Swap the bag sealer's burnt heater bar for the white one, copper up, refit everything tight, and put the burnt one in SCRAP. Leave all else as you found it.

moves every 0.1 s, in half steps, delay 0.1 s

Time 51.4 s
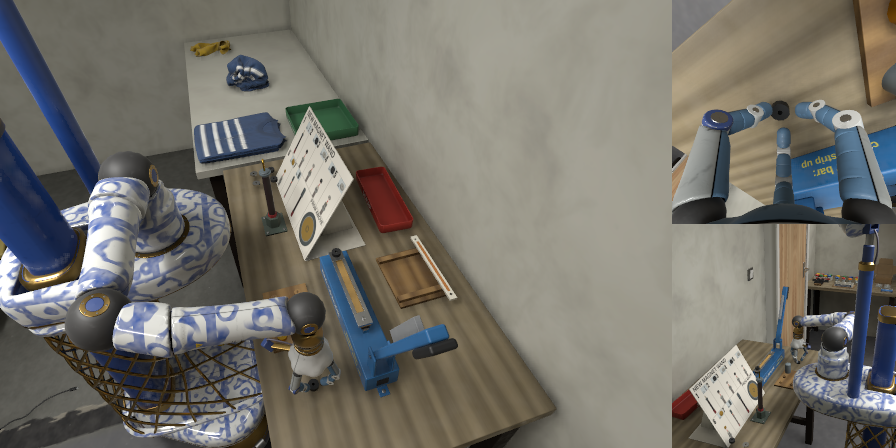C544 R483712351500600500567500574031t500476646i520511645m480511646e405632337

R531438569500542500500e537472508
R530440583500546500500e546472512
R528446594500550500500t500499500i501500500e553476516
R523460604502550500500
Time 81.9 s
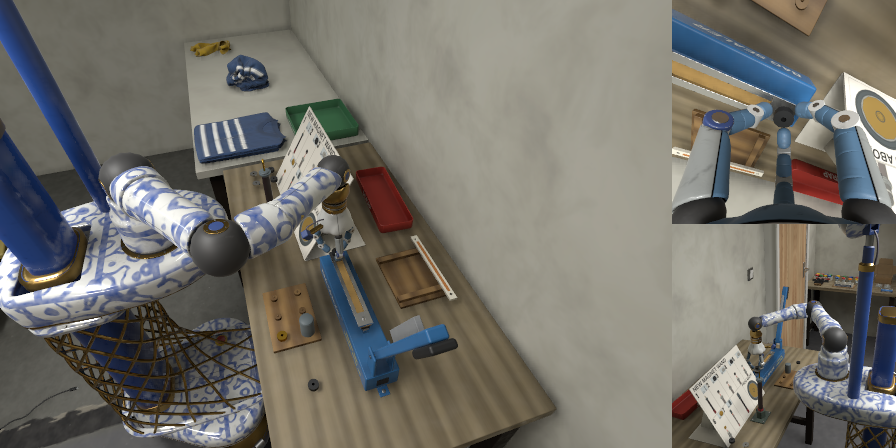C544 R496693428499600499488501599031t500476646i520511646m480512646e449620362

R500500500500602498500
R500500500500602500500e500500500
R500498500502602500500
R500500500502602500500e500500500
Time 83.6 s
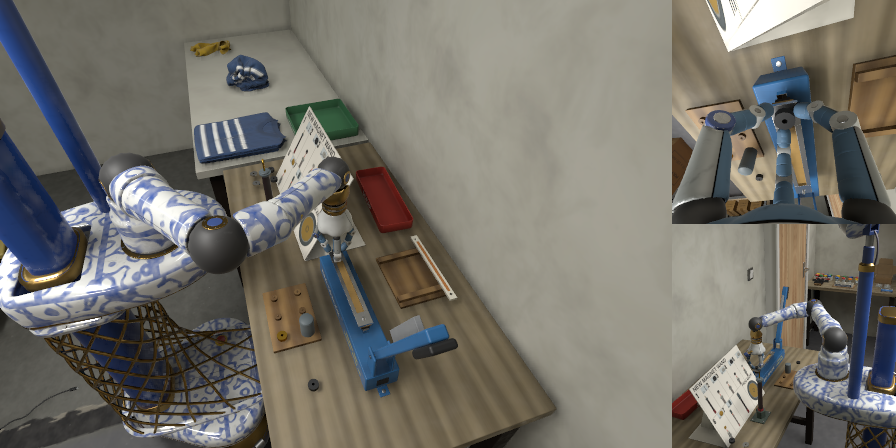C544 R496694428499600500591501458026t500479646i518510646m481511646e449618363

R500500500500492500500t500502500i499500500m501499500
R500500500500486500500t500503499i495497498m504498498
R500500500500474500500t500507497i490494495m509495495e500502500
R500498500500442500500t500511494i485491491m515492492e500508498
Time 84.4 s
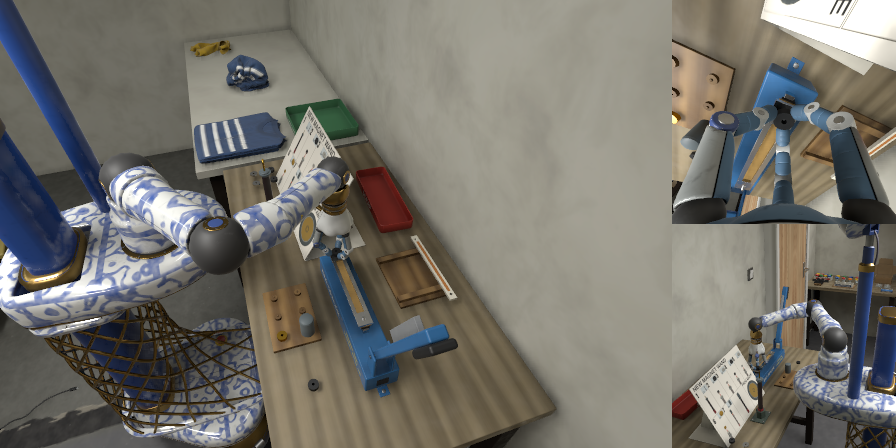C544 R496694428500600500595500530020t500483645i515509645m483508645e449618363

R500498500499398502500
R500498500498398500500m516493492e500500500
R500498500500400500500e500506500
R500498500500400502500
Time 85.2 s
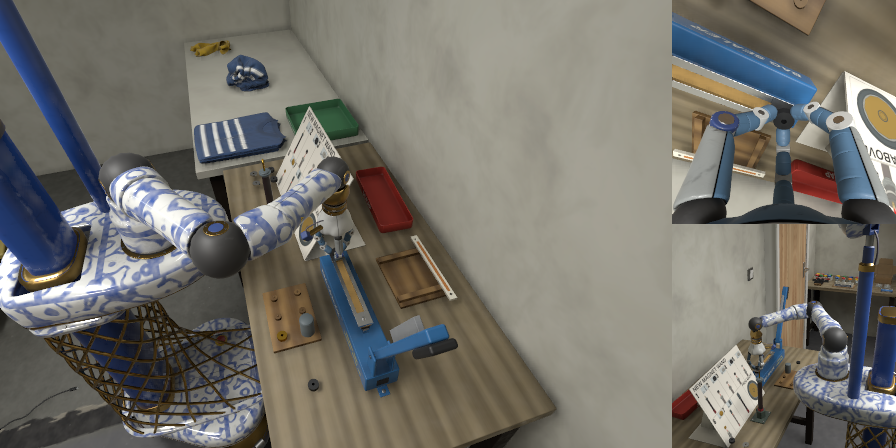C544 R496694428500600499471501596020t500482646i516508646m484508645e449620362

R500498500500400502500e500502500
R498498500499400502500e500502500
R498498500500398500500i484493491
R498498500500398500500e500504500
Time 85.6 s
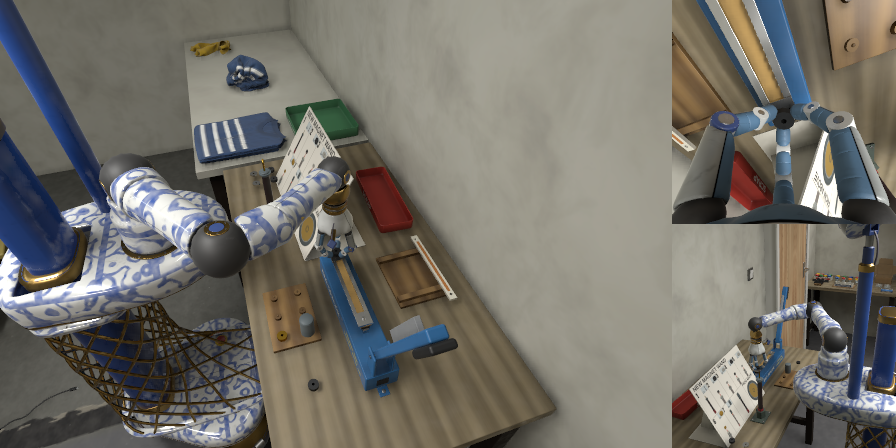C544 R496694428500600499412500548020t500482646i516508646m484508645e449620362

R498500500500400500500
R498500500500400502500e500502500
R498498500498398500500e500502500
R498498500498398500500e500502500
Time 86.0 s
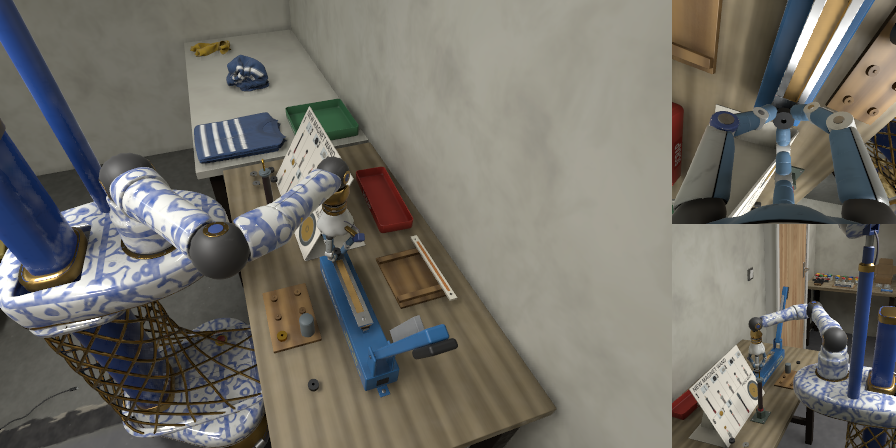C544 R496694428500600500404500473020t500482646i515508646m484508645e449621362

R498498500500406502500
R498500500500442502500e500502500
R498500500500480500500
hold
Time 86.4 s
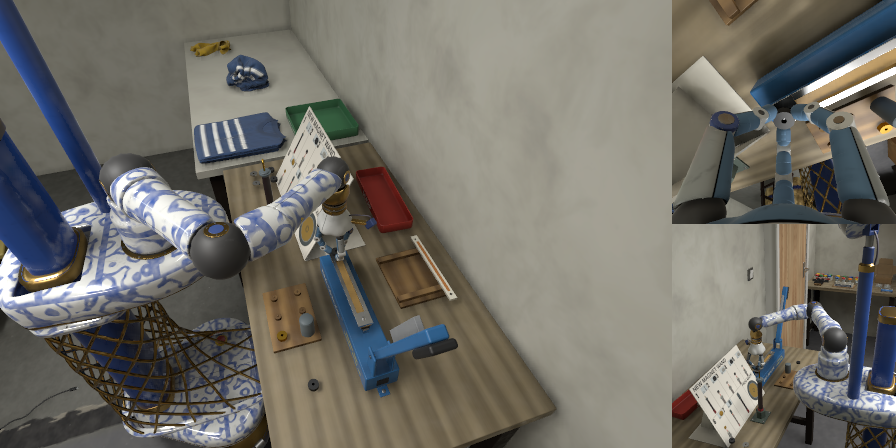C544 R496694428500600500432500426019t500482646i516509646m485508645e449621362

hold
R498498500500504500500t500506497i492496496m507496496
R498496500500508500500t500501500i499500500m501500500
R500496500500514500500t500499500i501500500m499500500
R500496500500524500500t500498500i501501500m498501500
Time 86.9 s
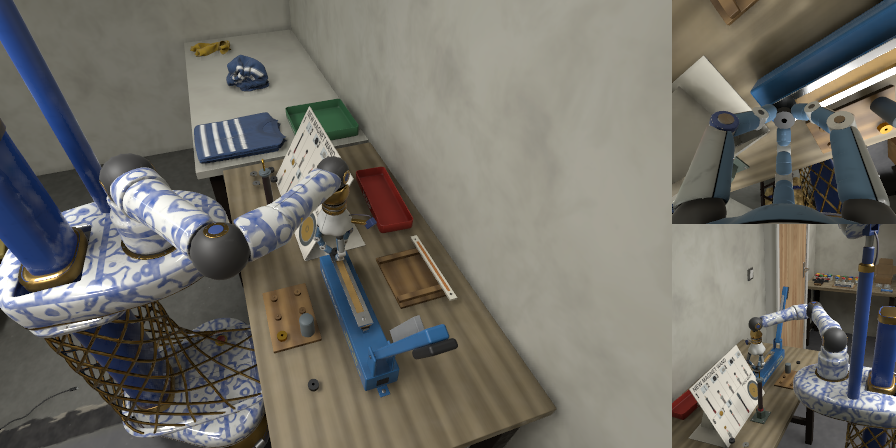C544 R496694428500600500431500428021t500482646i517509646m484509645e449621362

R500496500500554500500t500498499i501501499e500498500
R498498500500586500500t500498500m498501500e500500500
R500498500500600498500i501501500e500498500
R500498500500602498500t500499500e500498500
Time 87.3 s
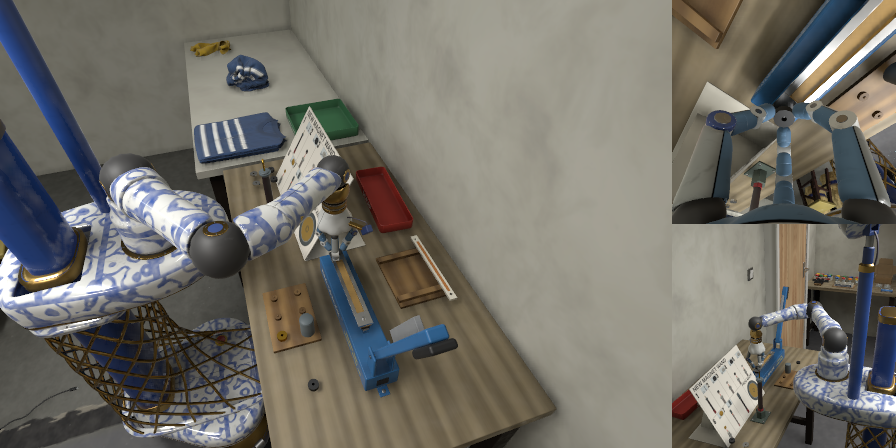C544 R496693428500600500408500461025t500479646i518510646m482510646e449620362

R500500500500602500500t500499500i501501500
R500500500502602500500t500498500i501501500m499501500e500500500
R500500500500602498500i501501501m498501501
R500500498500602498500i501501501e500500500
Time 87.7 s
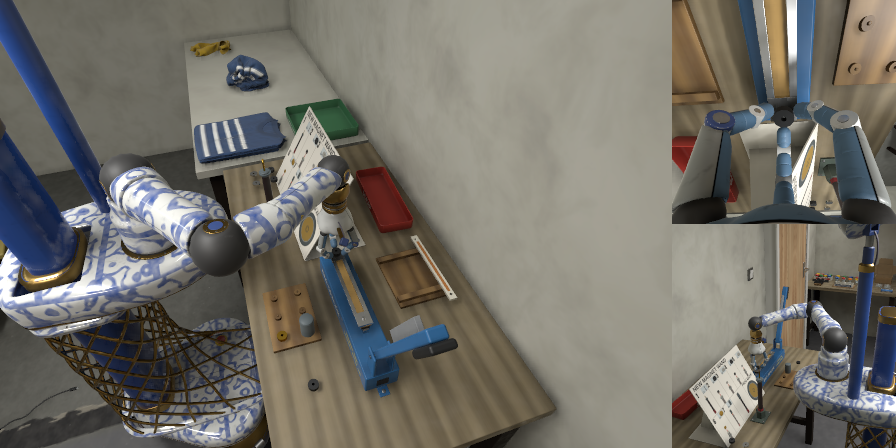C544 R496693428500600500407500537028t500478646i519511646m481511646e449620362

R500500500500602500500t500499501
R500498500502602500500m499501500e500498500
R500498500500602498500e500498500
R500500500500602498500
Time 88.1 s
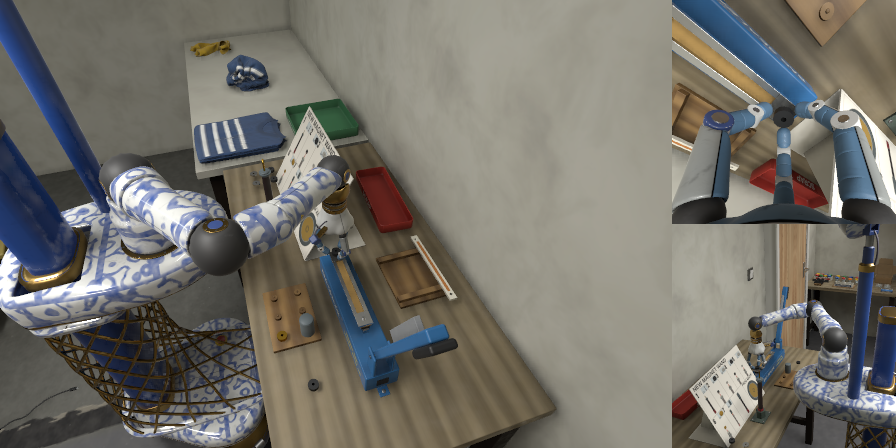C544 R496693428500600500461500592031t500476647i520511647m480511647e449619362

R500500500502600500500e500500500
R500498500502600500500
R500500500500602500500e500498500
R500500500500602498500
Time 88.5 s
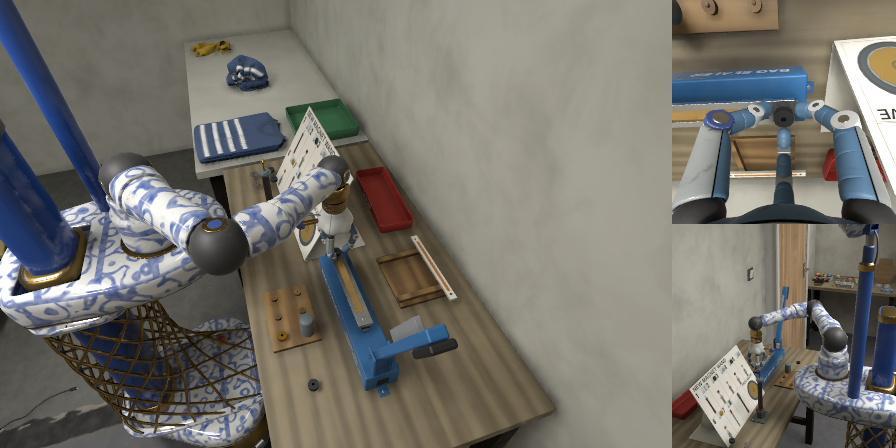C544 R496693428499600500537500593032t500476647i520511647m479512646e449618362

R500500500500602498500e500500500
R500502500502602500500
R500504500502602500500e500500500
R500502500500602498500
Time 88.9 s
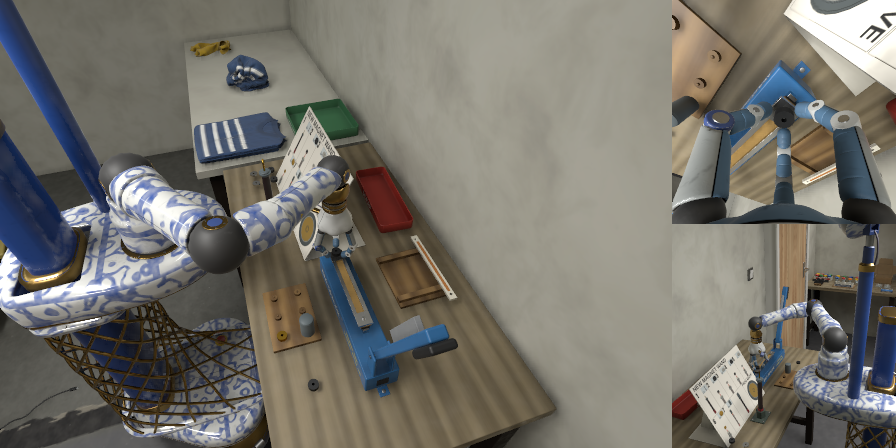C544 R496693428499600500592501540032t500476647i520511647m479512646e449618363

R498502500500602498500e500498500
R498502500502594500500
R500500500502558500500
hold
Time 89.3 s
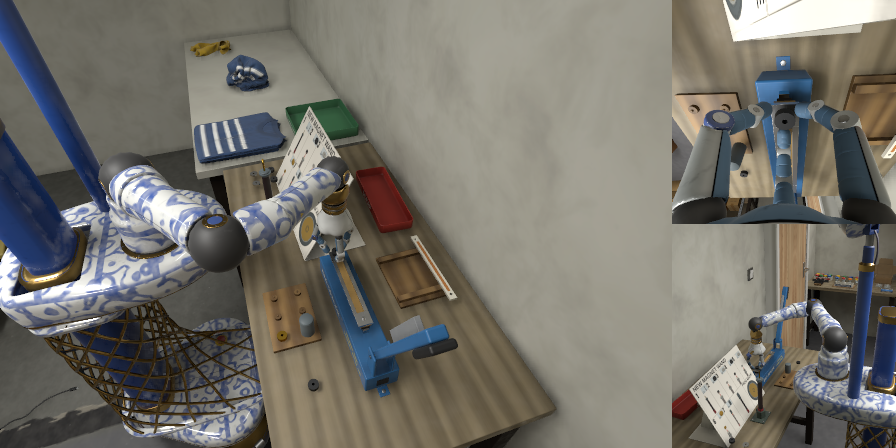C544 R496694428499600500594500466032t500476647i520511647m479512646e449617363

hold
R500500500500500500500
hold
Rt500504500i497499500m502499500
R500498500500498500500t500506500i495498500m504498500
Rt500506500
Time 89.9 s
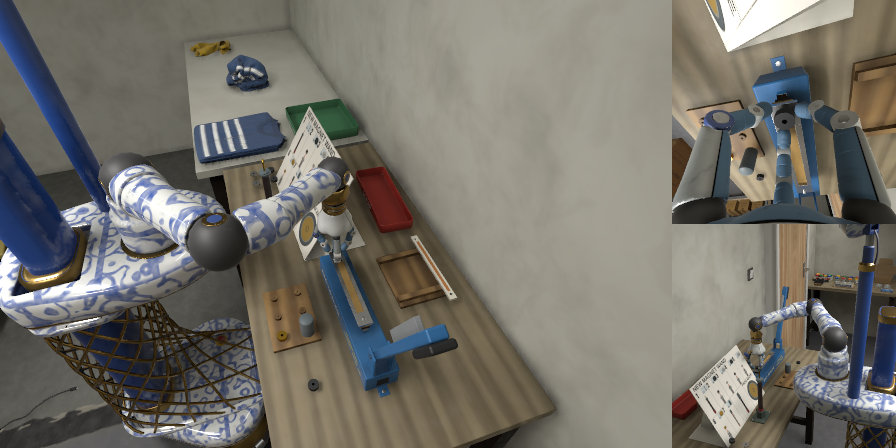C544 R496694428500600500590500457031t500477647i520511647m479512646e449616363

R500500500500496500500i497498500m504498500
R500500500500494500500t500502499i497498499m502499499
R500500500500486500500t500506497i493495496m506496497e500504500
R500500500500472500500t500509495i488493493m510494494
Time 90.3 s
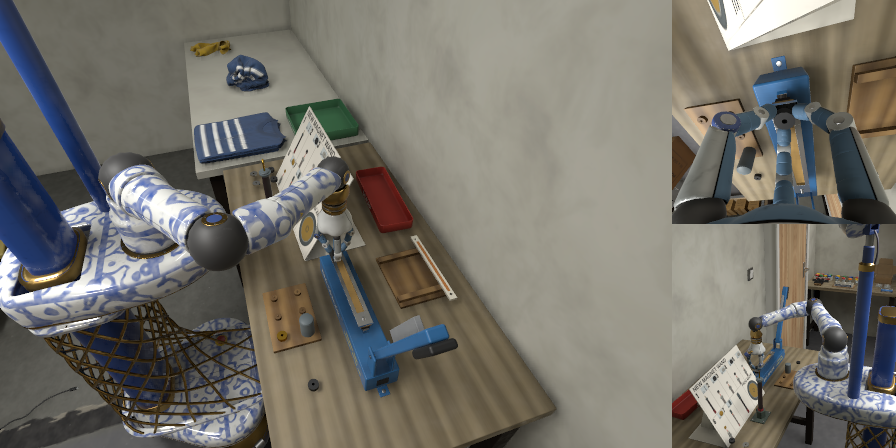C544 R496694428500600500592500460022t500482647i516510647m483510647e449616363

R500498500500442500500t500509495i488492493m511494494e500504500
R500498498498414500500t500509496m512494495e500508498
R500498498498402500500t500510495i488492493m512494494
R500498500500398502500t500511495i486491492m514494493e500506498
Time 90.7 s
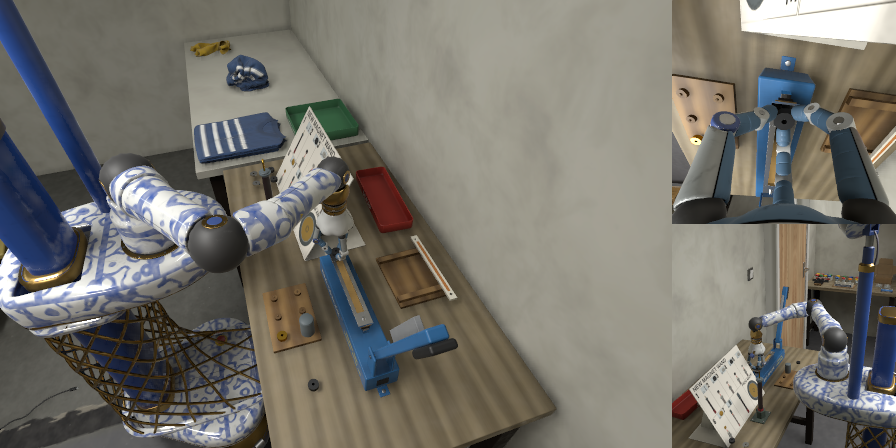C544 R496694428500600500600500501020t500483646i515510646m483509645e449618363

R500498500500398502500t500513494i485490491m515493492
R500498500498400500500m516493491e500506498
R500498500498400500500
R500498500500398502500e500502500
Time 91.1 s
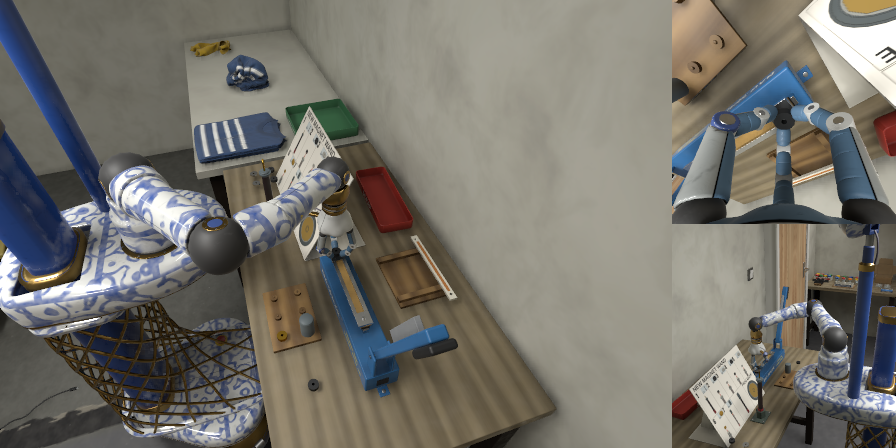C544 R496694428500600500577500564019t500483646i515509646m484509645e449619362

R500498500500398502500
R500498500500400500500e500504500
R500498502498400500500
R500498502498398500500e503502503
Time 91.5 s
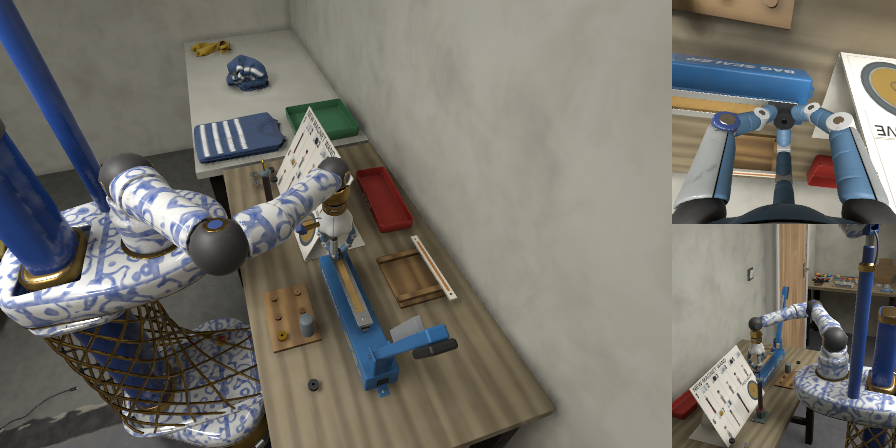C544 R496694428500600500501500600019t500483646i515509646m484509645e449619362

R498498500500398500500e500506500
R498498500500398502500e500504500
R498498500500398502500e500502500
R498498500500400500500e500504500
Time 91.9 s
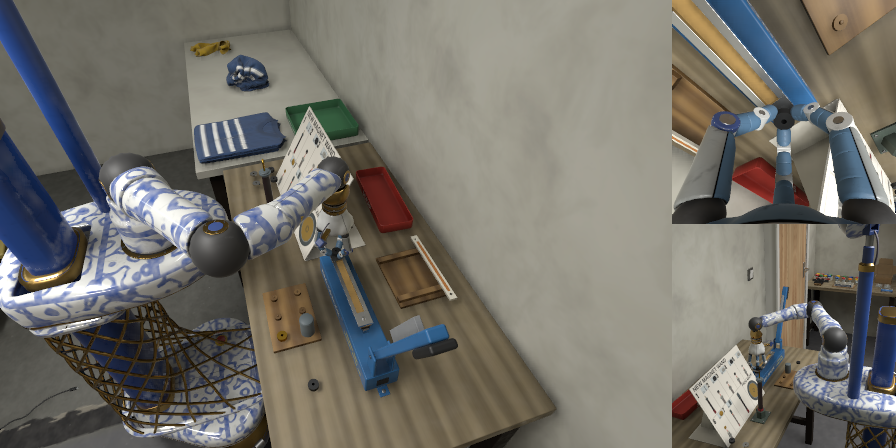C544 R496694428500600499430500571019t500483646i515509646m484509645e449620362

R498498500500400500500
R498498500498398500500e500500500
R498498500498398500500e500506500
R498498500500400502500i485490491m514493493
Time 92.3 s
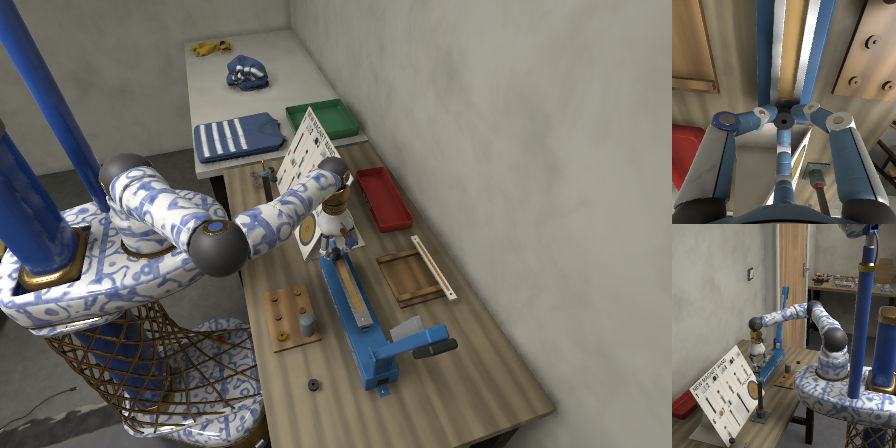C544 R496694428500600499400500502019t500483646i515509646m484509645e449620362

R498498500500400502500e500502500
R498498500500406502500
R498500500500442500500e500502500
R498498500500480500500
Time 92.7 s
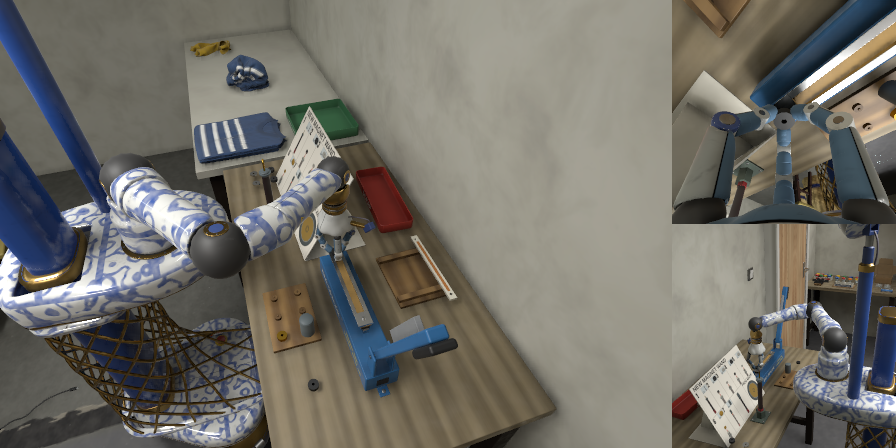C544 R496694428500600500426500433019t500483646i515508646m484509645e449620362

hold
R498500500500500500500
Rt500510496i488492494m511495495
R498498500500502500500t500503498i496497498m504498498
R498496500500506500500t500499500i501500500m499500500
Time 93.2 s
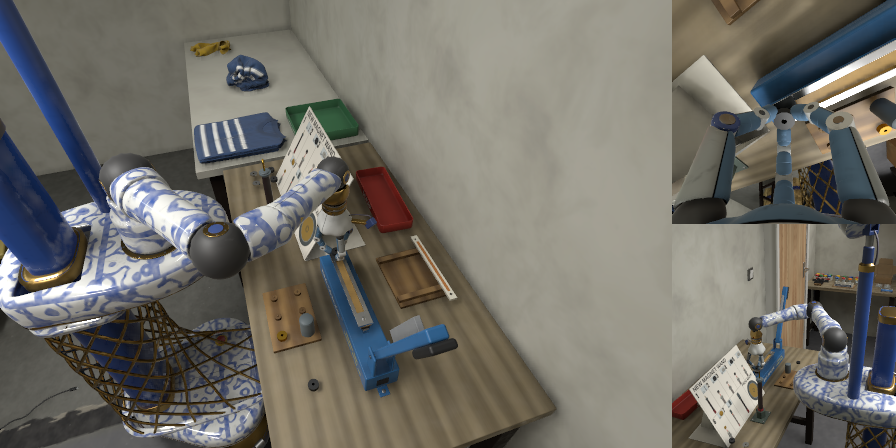C544 R496694428500600500432500426019t500483646i516508646m485509645e449621362

R498496500500514500500t500499500i501501500m499501500
R500496500500524500500t500499500i501501500m498501500
R500496500500556500500t500498500i501501500m498501500e500500500
R500496500500590500500t500498499i501501499m498501500e500500500
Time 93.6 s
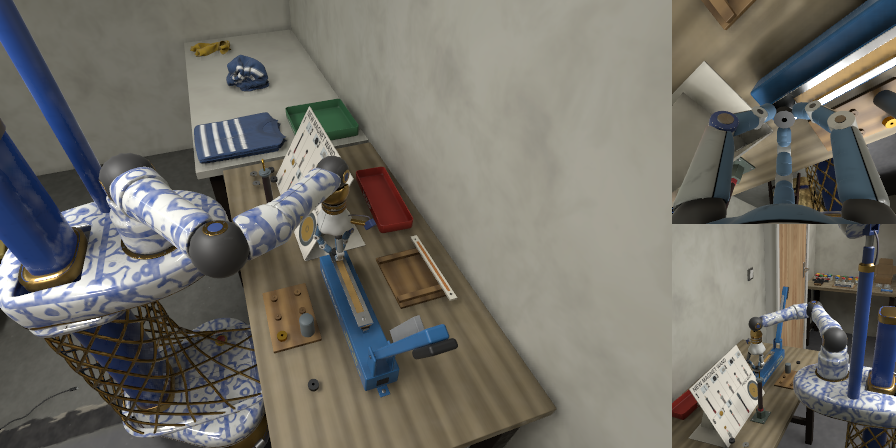C544 R496693428500600500425500434024t500480646i518509647m483510645e449620362

R500498500500604500500t500498499i501501499e500498500
R500500500500604498500t500498500e500496500
R500500500500604498500i501501501m499501501e500496500
R500500500500606500500t500498501i501501501m498501501e500502498
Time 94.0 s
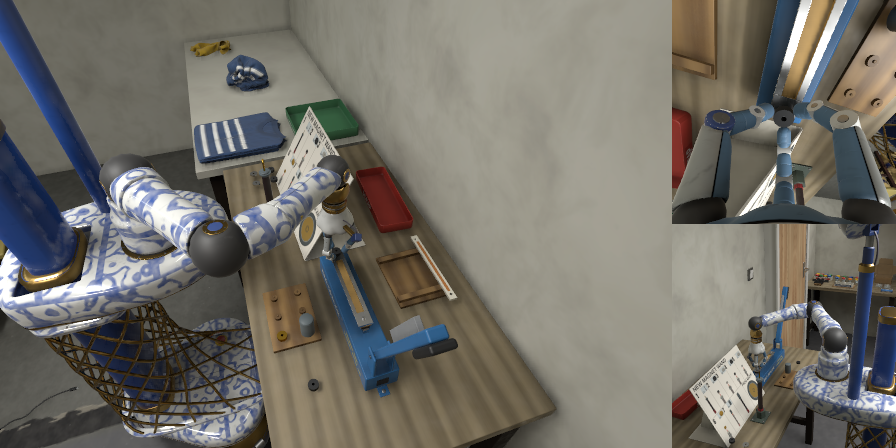C544 R496693428500600499400500502027t500478646i519510646m481511645e449620362

R500500500500606500500i501501501
R500500500500606498500i501501500e500498500
R500500500500606498500
R500498500502604500500e500494502
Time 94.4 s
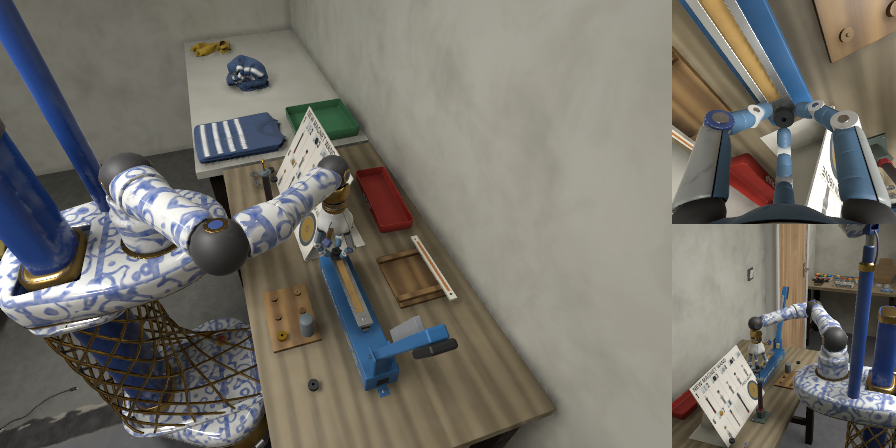C544 R496693428500600499433501574031t500476647i520511647m480512646e449619362

R500498500502604500500e500496502
R500500500500606498500e500498500
R500500500500606498500
R500500500502606500500e500494502
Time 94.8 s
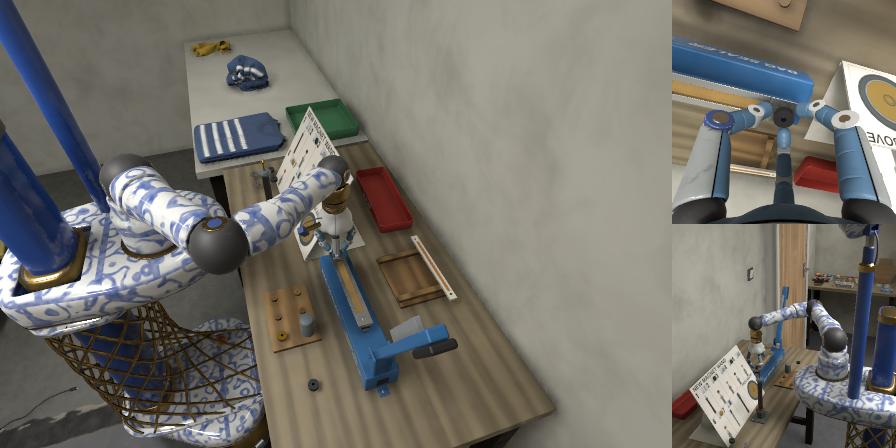C544 R496693428500600499507501600031t500476647i521512646m480512646e449618363

R500500500502606500500e500502500
R500502500500606500500
R500502500500604498500e500498500
R498502500500604498500
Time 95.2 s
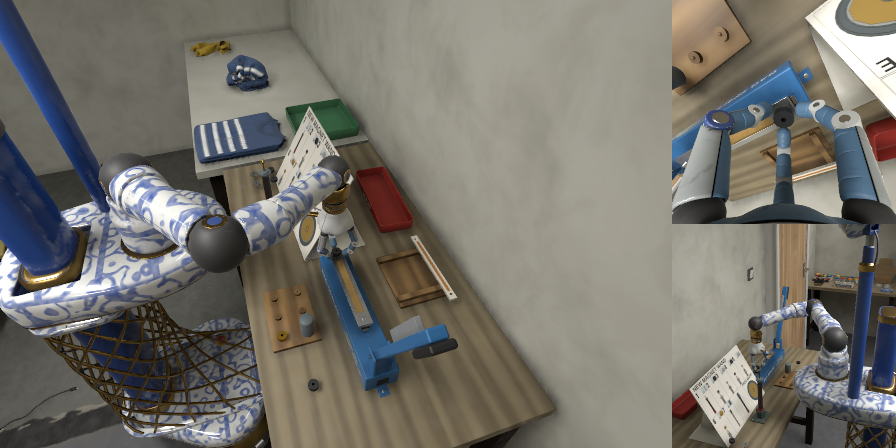C544 R496693428499600500570501571031t500476647i521512646m480512646e449617363

R498502500502606500500e497500497
R500502500502598500500
R502500500500560500500
R500498500500520500500
